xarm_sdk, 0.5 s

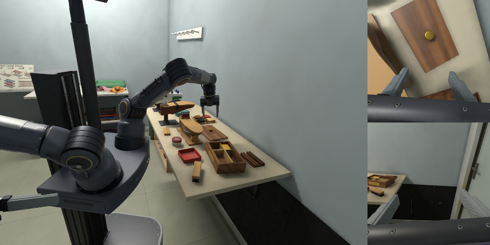R 174 -480 1091, 91 42 -7, 42 -89 16, 110. L 471 409 983, 14 13 -98, 99 -6 14, 73. Base. Camera 418 -653 1358, -10 92 -38, 99 12 5
right.set_servo_cartesian([174.4, -480.3, 1090.9, 113.4, -79.9, 91.6])
right.set_gripper_position(850)
left.set_servo_cartesian([471.4, 408.8, 983.2, 172.0, -7.8, 87.7])
left.set_gripper_position(562)
base.move(0.0, 0.0, 0.0)

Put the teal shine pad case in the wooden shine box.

right.set_servo_cartesian([174.4, -480.3, 1091.2, 113.3, -79.9, 91.7])
left.set_servo_cartesian([410.0, 515.5, 1009.7, 169.8, -14.5, 77.4])
left.set_gripper_position(588)
